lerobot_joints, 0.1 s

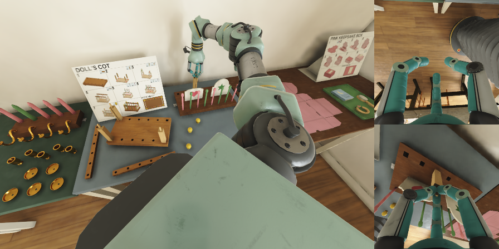R joints 97 58 -108 50 -111 100 -99, 525 -591 158, -1 -1 -100, -52 -85 1, 2, tips 0 -8 145, 7 4 145, -8 5 145. L joints 119 74 -92 123 -120 137 -89, 340 368 325, 0 0 -100, 0 -100 0, 38, tips 0 27 147, 23 -14 147, -23 -13 147. Torso joints 362. Base. Head -46 54. Camera 76 -53 607, 40 -42 -81, -72 -70 0
{"right_j1.pos": 97.3, "right_j2.pos": 58.4, "right_j3.pos": -108.4, "right_j4.pos": 50.0, "right_j5.pos": -110.6, "right_j6.pos": 100.4, "right_j7.pos": -99.1, "right_grip.pos": 1, "right_thumb_x.pos": 0.0, "right_thumb_y.pos": -8.1, "right_thumb_z.pos": 145.2, "right_index_x.pos": 7.5, "right_index_y.pos": 4.3, "right_index_z.pos": 145.1, "right_middle_x.pos": -8.4, "right_middle_y.pos": 4.9, "right_middle_z.pos": 145.2, "left_j1.pos": 119.4, "left_j2.pos": 74.0, "left_j3.pos": -91.7, "left_j4.pos": 123.2, "left_j5.pos": -119.9, "left_j6.pos": 137.0, "left_j7.pos": -89.3, "left_grip.pos": 26, "left_thumb_x.pos": 0.0, "left_thumb_y.pos": 27.1, "left_thumb_z.pos": 146.7, "left_index_x.pos": 22.9, "left_index_y.pos": -13.6, "left_index_z.pos": 146.5, "left_middle_x.pos": -22.9, "left_middle_y.pos": -13.5, "left_middle_z.pos": 146.5, "t1.pos": 362.1, "forward.pos": 0.0, "left.pos": 0.0, "turn_left.pos": 0.0, "pan.pos": -45.8, "tilt.pos": 54.3}

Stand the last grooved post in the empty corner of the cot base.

{"right_j1.pos": 102.5, "right_j2.pos": 58.2, "right_j3.pos": -110.0, "right_j4.pos": 51.4, "right_j5.pos": -112.8, "right_j6.pos": 105.4, "right_j7.pos": -99.1, "right_grip.pos": 10, "right_thumb_x.pos": 0.0, "right_thumb_y.pos": 8.9, "right_thumb_z.pos": 134.2, "right_index_x.pos": -14.6, "right_index_y.pos": -8.7, "right_index_z.pos": 128.1, "right_middle_x.pos": 14.6, "right_middle_y.pos": -8.1, "right_middle_z.pos": 128.2, "left_j1.pos": 119.4, "left_j2.pos": 74.0, "left_j3.pos": -91.7, "left_j4.pos": 123.2, "left_j5.pos": -119.9, "left_j6.pos": 137.0, "left_j7.pos": -89.3, "left_grip.pos": 27, "left_thumb_x.pos": 0.0, "left_thumb_y.pos": 27.5, "left_thumb_z.pos": 147.0, "left_index_x.pos": 23.1, "left_index_y.pos": -13.9, "left_index_z.pos": 146.6, "left_middle_x.pos": -23.1, "left_middle_y.pos": -13.7, "left_middle_z.pos": 146.6, "t1.pos": 362.2, "forward.pos": 0.0, "left.pos": -0.2, "turn_left.pos": 0.0, "pan.pos": -45.7, "tilt.pos": 54.3}
